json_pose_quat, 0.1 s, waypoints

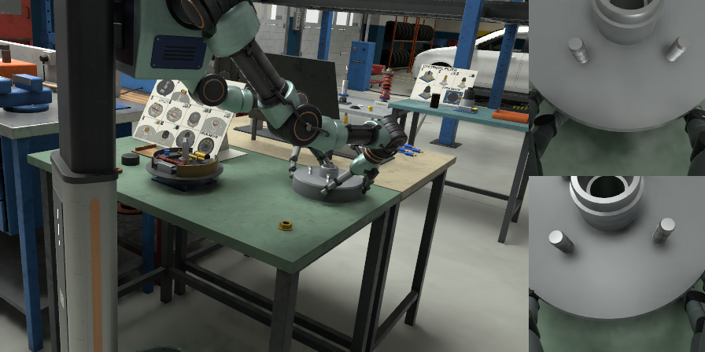R 604 -96 32, -2 55 -83, 100 2 -1, 126, tips 0 -83 142, 12 84 142, -12 70 148. L 603 72 33, -1 -54 -84, -100 0 1, 123, tips 0 74 146, 12 -76 146, -12 -56 148. Base. Camera -332 -1089 490, 52 80 -31, 85 -52 8
{"right": {"position": [0.604, -0.096, 0.032], "rotation": [0.207, -0.673, -0.682, -0.199], "gripper": 0.126, "thumb": [0.000, -0.083, 0.142], "index": [0.012, 0.084, 0.142], "middle": [-0.012, 0.070, 0.148]}, "left": {"position": [0.603, 0.072, 0.033], "rotation": [0.204, 0.678, -0.678, 0.196], "gripper": 0.123, "thumb": [0.000, 0.074, 0.146], "index": [0.012, -0.076, 0.146], "middle": [-0.012, -0.056, 0.148]}, "base": [0.000, 0.000, 0.000]}

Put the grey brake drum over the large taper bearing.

{"right": {"position": [0.603, -0.076, 0.051], "rotation": [0.212, -0.671, -0.676, -0.217], "thumb": [0.000, -0.038, 0.152], "index": [0.012, 0.045, 0.154], "middle": [-0.012, 0.042, 0.153]}, "left": {"position": [0.600, 0.052, 0.051], "rotation": [0.213, 0.673, -0.677, 0.208], "gripper": 0.109, "thumb": [0.000, 0.035, 0.152], "index": [0.012, -0.043, 0.153], "middle": [-0.012, -0.034, 0.149]}, "base": [0.000, 0.000, -0.001]}
